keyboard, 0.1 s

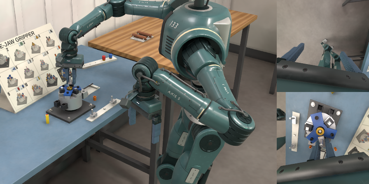R -271 815 1559, 0 100 -1, -100 0 9, 15. L 35 707 1037, 1 100 1, -58 0 81, 110. Base. Camera 945, 1 48 88, 100 -3 0

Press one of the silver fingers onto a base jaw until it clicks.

R> r2 x9
